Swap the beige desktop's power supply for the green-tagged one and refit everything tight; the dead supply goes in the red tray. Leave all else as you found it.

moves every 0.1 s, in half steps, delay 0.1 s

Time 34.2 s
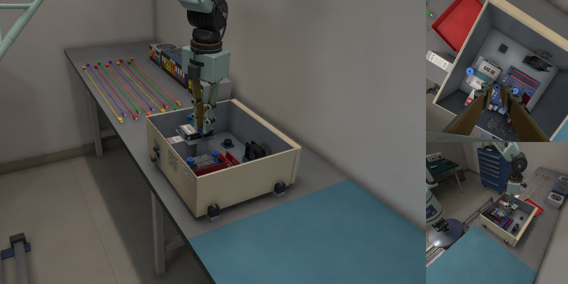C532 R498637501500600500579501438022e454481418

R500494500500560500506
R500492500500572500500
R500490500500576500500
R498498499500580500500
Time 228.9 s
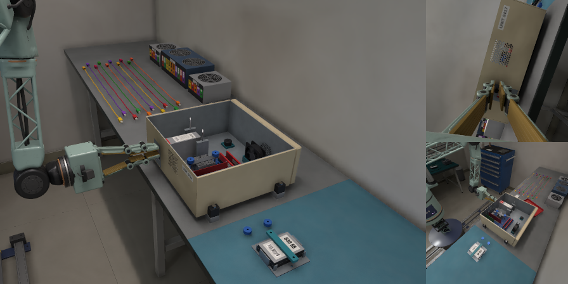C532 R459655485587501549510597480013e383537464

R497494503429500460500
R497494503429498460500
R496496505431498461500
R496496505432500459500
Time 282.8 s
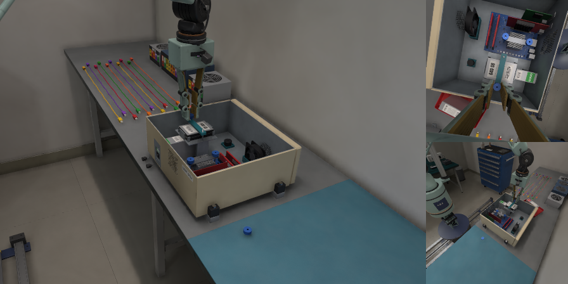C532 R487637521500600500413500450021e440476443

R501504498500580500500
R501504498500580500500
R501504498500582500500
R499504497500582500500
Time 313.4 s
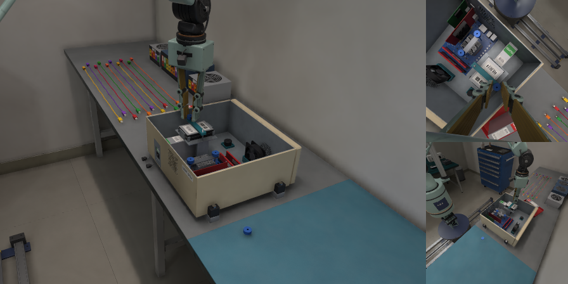C532 R487637520500600500407500537028e440477443

R500500500500418500500
R502500501500418500500
R500500500500418500500
R500500500500418500500
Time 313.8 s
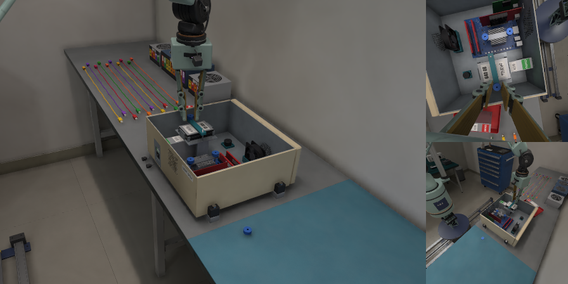C532 R487637521500600500403500476028e440477443

R500500500500418500500
R500500500500418500500
R500500500500416500500
R500500500500442500489
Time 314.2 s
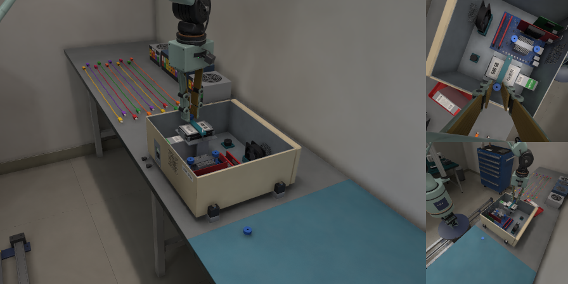C532 R487637520500600500435500424028e440477443

R500500500500508500500
R500500500500562500500
R500500500500582500500
R501500498500584500500
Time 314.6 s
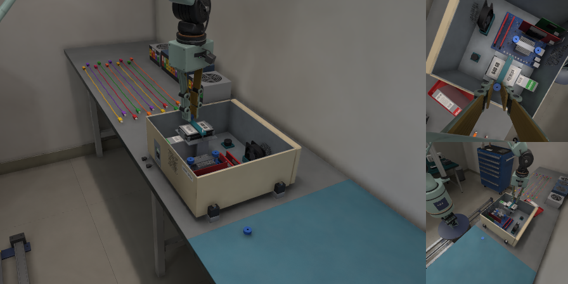C532 R487637521500600500426500433022e440477443

R501500498500584500500
R500500500500582500492
R500500500500582500500
R500500500500582500500
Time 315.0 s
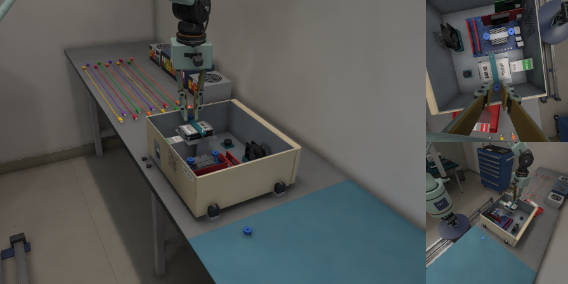C532 R487637521500600500401500489022e440477443

R501500498500582500500
R501500498500582500500
R501500498500584500500
R500500500500584500500
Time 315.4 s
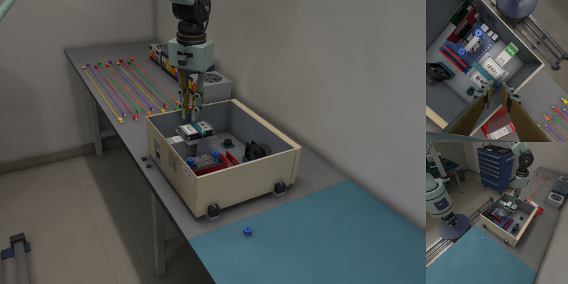C532 R487637521500600500413500549022e440477443

R500500500500582500500
R500500500500582500500
R501500498500582500500
R501500498500582500500
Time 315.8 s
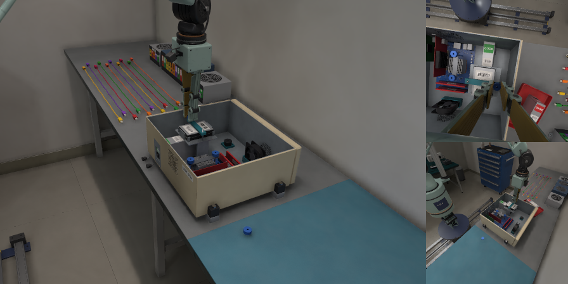C532 R487637521500600500458500591022e440477443

R500500500500582500500
R498500499500582500500
R500500500500572500500
R500500500500550500500
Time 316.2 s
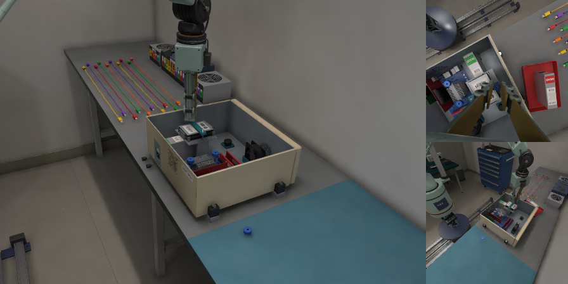C532 R487637521500600500518500598022e440477443

R500500500500534500500
R500500500500526500500
R500500500500526500500
R500500500500526500500
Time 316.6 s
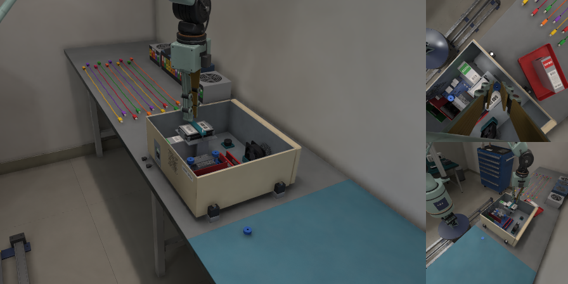C532 R487637521500600500543500590022e440477444

R500500500500526500500
R500500500500528500500
R500500500500534500500
R500500500500554500500
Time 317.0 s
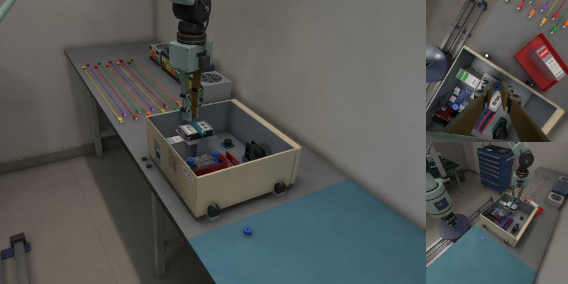C532 R487637521500600500561500579022e440477444

R500500500500574500500
R500500500500582500500
R500500500500582500500
R500500500500582500500
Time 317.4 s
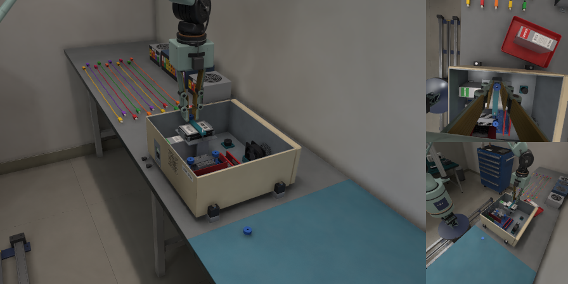C532 R487637521500600500593500536022e440477444

R500500500500582500500
R500500500500582500500
R500500500500574500500
R500500500500544500500
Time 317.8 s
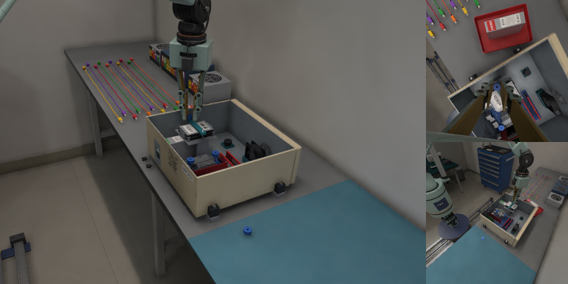C532 R487638521500600500597500476022e440477444

hold
R500500500500502500500
hold
hold
R500500500500500500511
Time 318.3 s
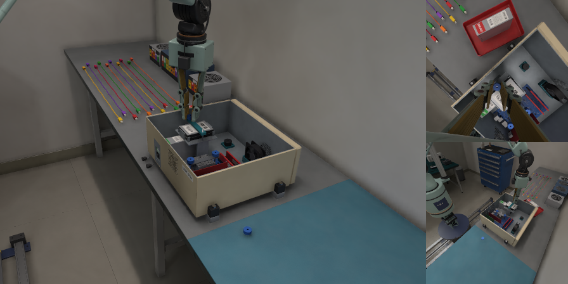C532 R487638521500600499593500464022e440477444

hold
hold
hold
R500496500
R500484500
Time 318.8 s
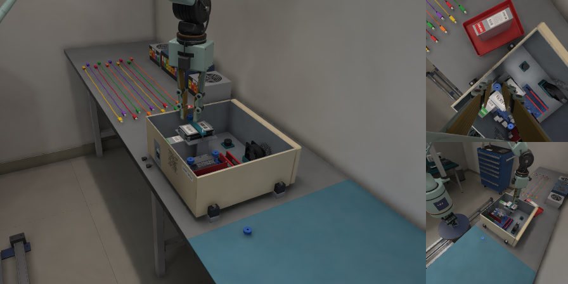C532 R487637521500600499593500464033e440477444

R500472500
R500466500
R501466496500498500500
R508474484500496500500
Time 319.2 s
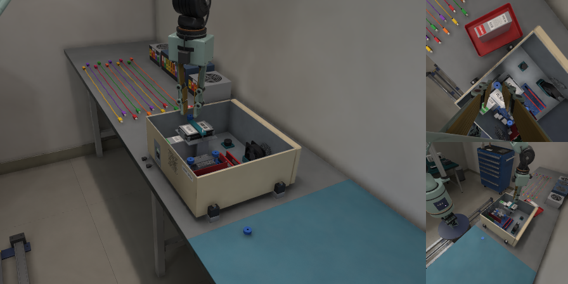C532 R487632521500600500593500464033e439474442

R516480465500492500500
R528492440499484502500
R537496420499472502503
R544500405500456500500
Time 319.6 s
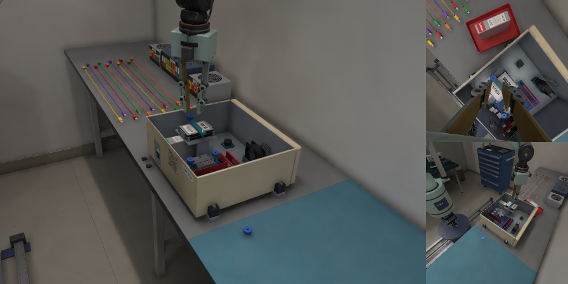C532 R490628513500600500595500470033e440470436

R546498400498444499504
R547500398498438499500
R548500400497434501500
R545498401496434501500
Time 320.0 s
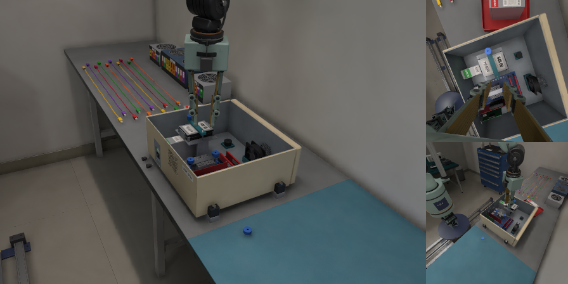C532 R500628492500600501600500509037e445463424

R547500404496434499500
R544500405496434499500
R544500405496434499503
R544498405496436499500
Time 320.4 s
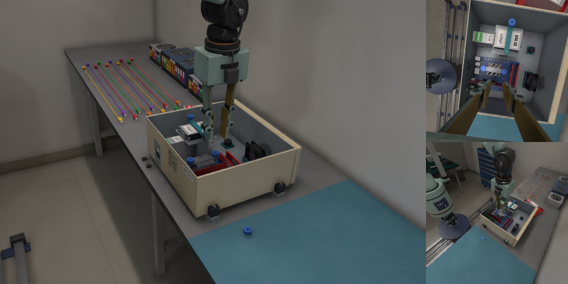C532 R510628471500600501583500555037e451459412

R544498405498436499504
R544502405496436499500
R546502406496434499500
R542506411496434499500
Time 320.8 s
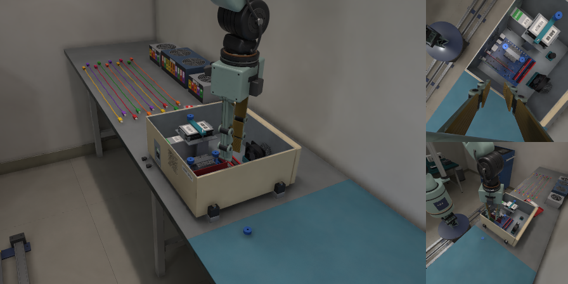C532 R519628450500600501548499588041e456456401

R539516418496432499500
R533532431496432499503
R527548442496432499504
R522568455496436499500
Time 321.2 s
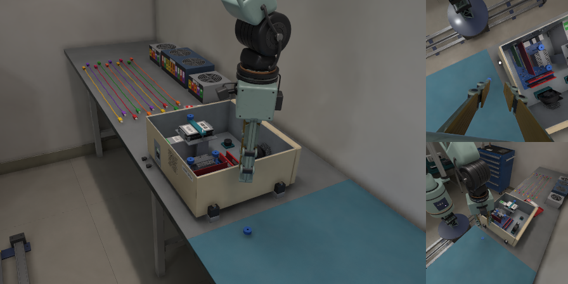C532 R527632433499600501499499600044e463457392

R516588467498440499500
R509598482499454497500
R503596492499472497500
R498572499499486497500
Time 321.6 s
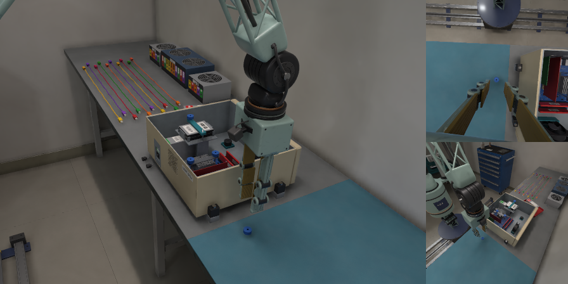C532 R531649425499600500457499590045e475466393

R500548500499494497500
R499522502
R499508502
hold
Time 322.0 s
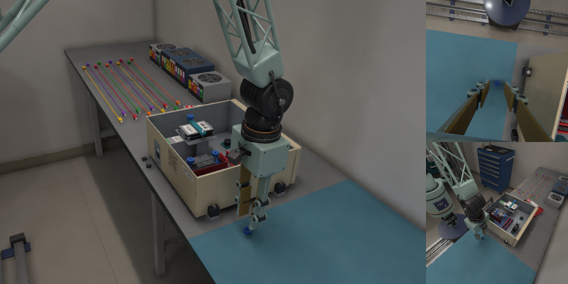C532 R531661425500600500451500587045e481473397

hold
R502510501500500500496
R502522501500500500488
R502538501
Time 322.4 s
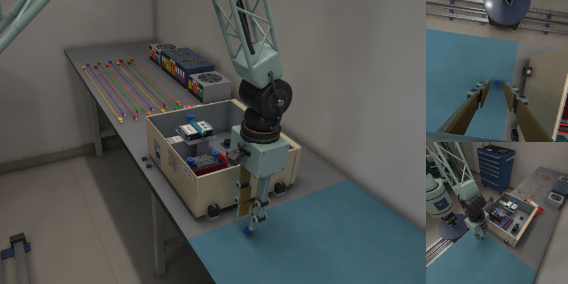C532 R531661425500600500451500587045e481474397

R499546502
R501540503
R502526501
hold
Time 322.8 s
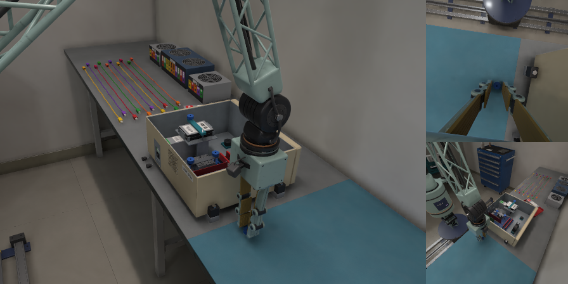C532 R531670425500600500451500587033e486480400

R500504500
hold
R500500500500500500484
hold
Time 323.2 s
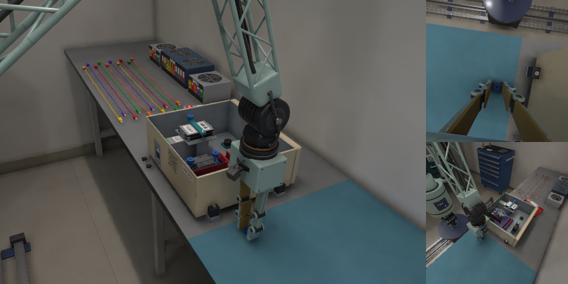C532 R531671425500600500451500587033e486481400

hold
hold
hold
R500500500500500500492
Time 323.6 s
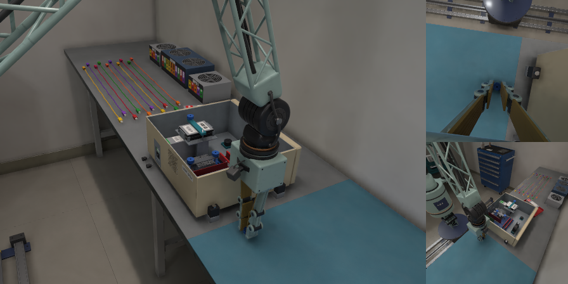C532 R531671425500600500451500587022e486481400

hold
hold
R500486500
R500468500500498500500
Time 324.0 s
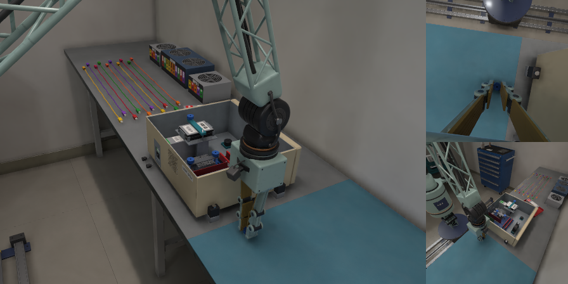C532 R531671425500600500451500587022e486481400

R498440499500490500500
R498420499500480500500
R500404500499462502500
R500402500499444502500
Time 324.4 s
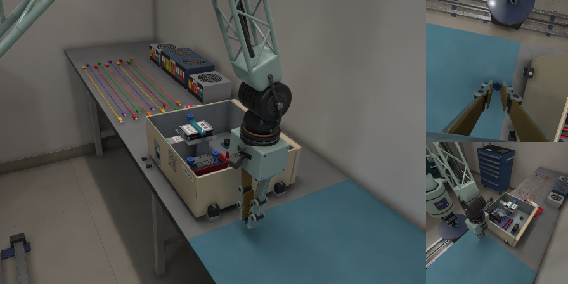C532 R531660425501600500444500583022e480472397

R499416504497434503500
R497430508497432501500
R495446515499430502500
R491450518499430502500
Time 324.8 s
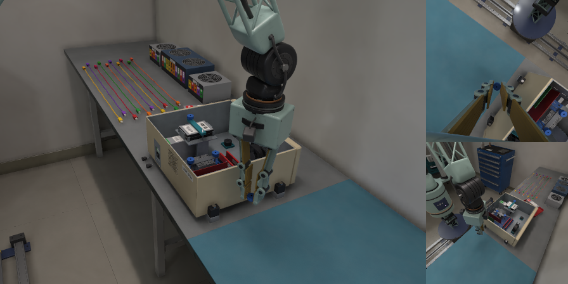C532 R531641426501600500413501550022e470461392

R489458524499432502500
R487462530499432502500
R485470537500432500500
R483476543500432500500
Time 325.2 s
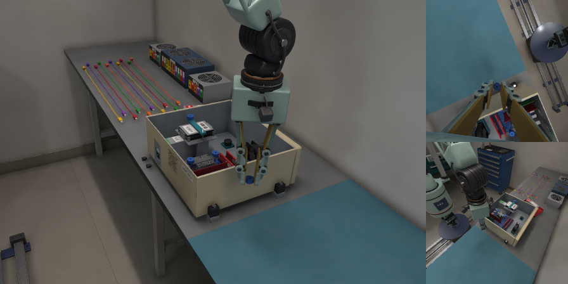C532 R529631431500600499400500500022e463457392

R479484548500432500500
R477488553501432503500
R475494559501432503500
R474498563502432501500
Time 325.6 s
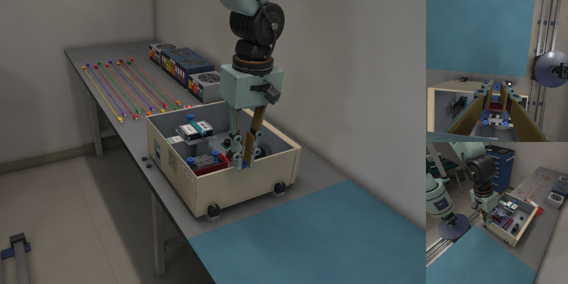C532 R524627441500600499413500450022e459456396

R471500564502432501500
R471500564502432501500
R472500567502432501500
R471500564502432501500
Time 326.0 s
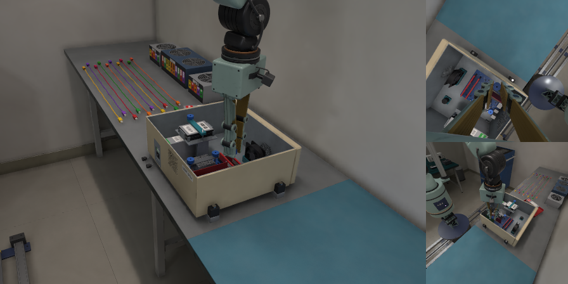C532 R518627455501600499449499414022e455457404

R471500564502432501500
R471502564503432503500
R471502564501430503500
R472500567502430501500
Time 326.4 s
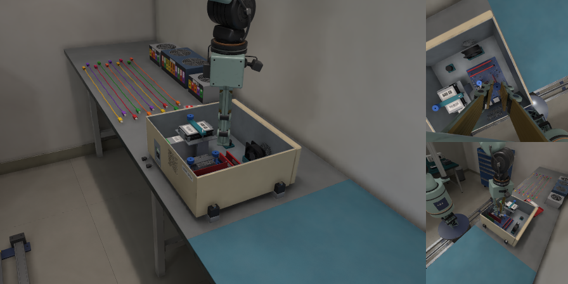C532 R512627469500600499499499400022e452459412

R471498570504432501500
R468502573502434501500
R462502584502440501500
R460502590502452501500
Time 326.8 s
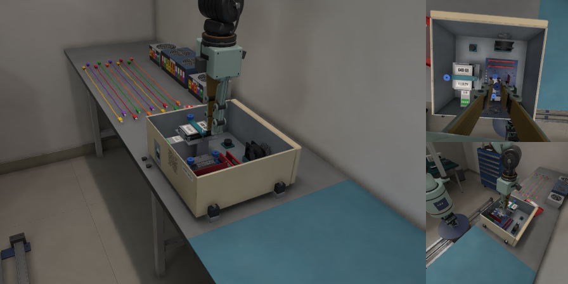C532 R506627484500600499549499413022e448462420

R467514575502472501500
R477530553504488501500
R488534528
R495530507
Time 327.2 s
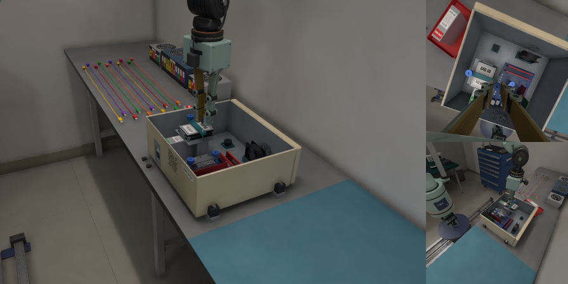C532 R499630500500600498568498427022e445468430

R501520498
hold
hold
hold
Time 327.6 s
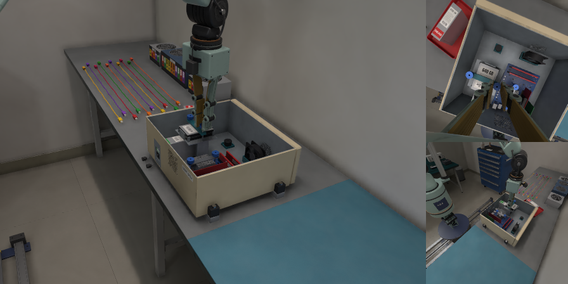C532 R498635501500600500568500427022e446470432

R503506499
R503510499
R500512500
R498510499
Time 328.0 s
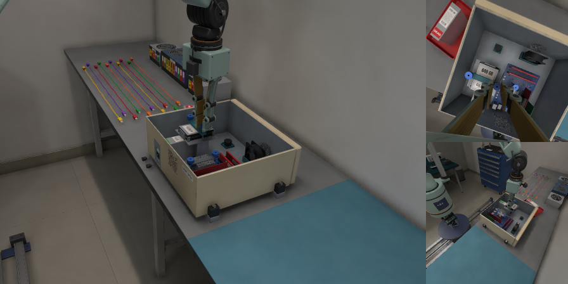C532 R499636501500600500568500427022e447470432

hold
R500510500498504499500
R500510500498532499500
R498510499500564500500
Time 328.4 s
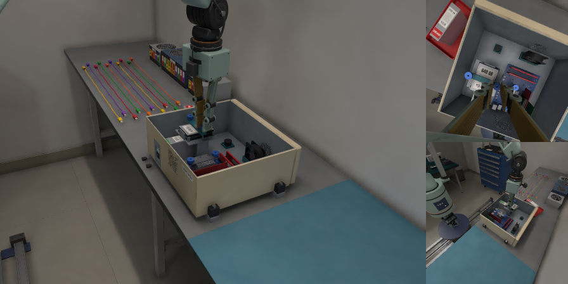C532 R499636501500600500568500426021e447471432

R498510499502580501500
R498510499500582500500
R500510500500582500500
R500510500500582500500
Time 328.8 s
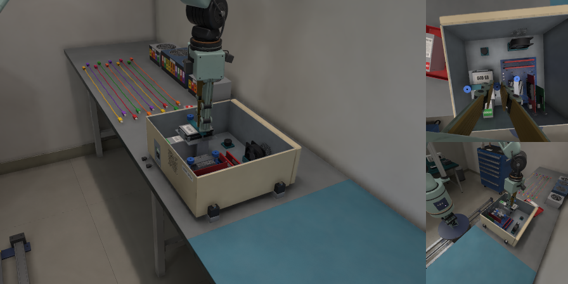C532 R498636501500600500521500402021e447470432

R499510497500582500500
R499510497499580502500
R498510499499580502500
R500510500500582500500
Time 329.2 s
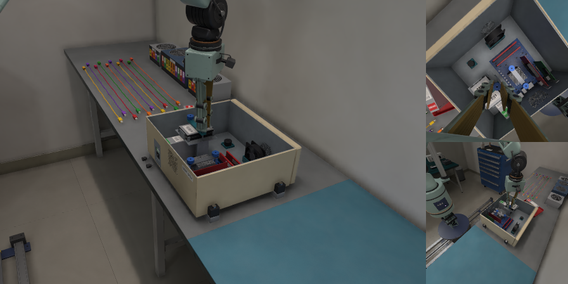C532 R498636501501600500462500408021e447470432

R500510500500582500500
R500510500500582500500
R498510499500582500500
R498510499500582500500
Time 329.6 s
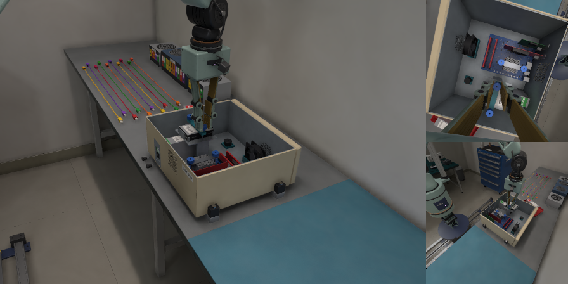C532 R499636501500600500416500446021e447471432

R498510499500580500500
R500510500500580500500
R500510500500582500500
R500510500500582500500
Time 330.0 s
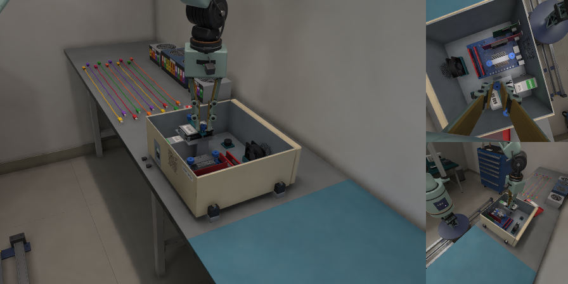C532 R498636501501600500400501503021e447471432

R503506499500582500500
R503502499500582500500
R503502499500580500500
R501502498500580500500
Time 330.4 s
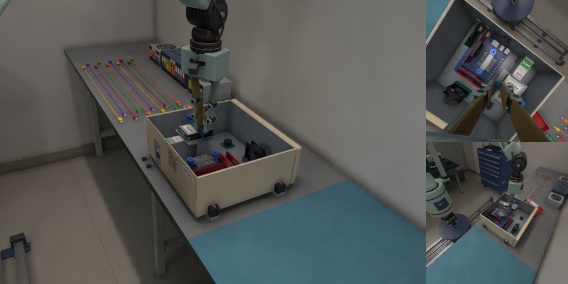C532 R498637501500600500420500560021e447471433

R501502498500582500500
R501502498500582500500
R501502498500580500500
R501502498500580500500
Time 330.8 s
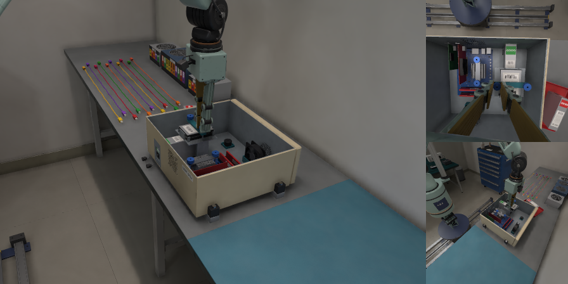C532 R498637501500600500469500595021e447471433

R500502500500580500500
R500502500500580500500
R500502500501580498500
R502502501501580498500
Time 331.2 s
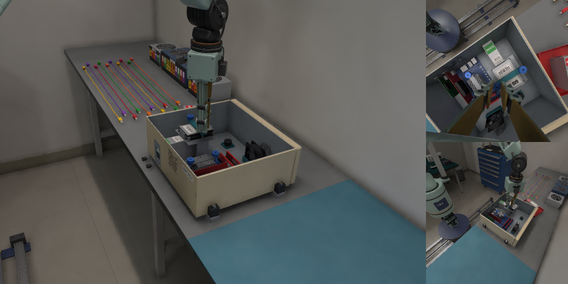C532 R498637501500600500528500596021e447471433

R502502501500580500500
R502502501502580501500
R502502501501580498500
R502502501501580498500
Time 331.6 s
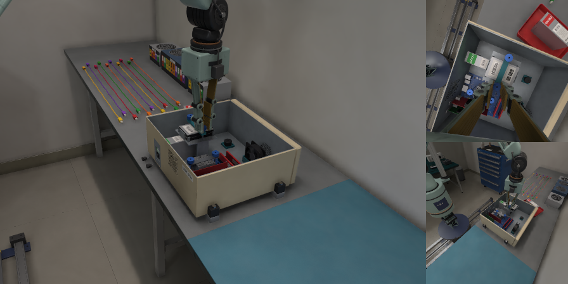C532 R498637501500600500578500563021e447471432

R502502501500580500500
R502502501502580501500
R502502501501580498500
R502502501501580498500
